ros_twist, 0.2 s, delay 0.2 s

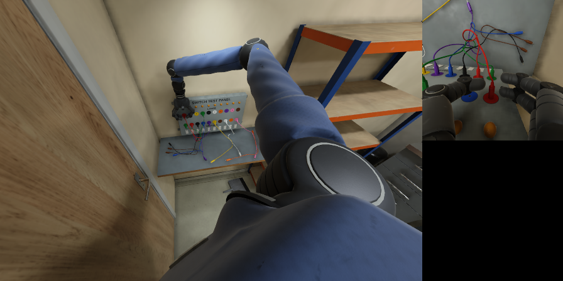R 861 -510 260, 3 -2 -100, 54 84 0, 26, tips 0 -25 159, 15 24 160, -15 23 160. Base. Head -44 46. Camera 118 -66 912, 49 -48 -73, -70 -72 0

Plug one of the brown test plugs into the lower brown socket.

twist: {linear: {x: -0.075, y: 0.207, z: -0.048}, angular: {x: 0.00, y: -0.03, z: 1.18}}
gripper: {position: 0.022}
thumb: {thumb_x: 0.000, thumb_y: 0.000, thumb_z: 0.000}
index: {index_x: 0.000, index_y: 0.000, index_z: 0.000}
middle: {middle_x: 0.000, middle_y: -0.005, middle_z: 0.001}
cmd_vel: {linear: {x: -0.001, y: 0.001}, angular: {z: 0.00}}
head: {pan: 0.00, tilt: 0.00}
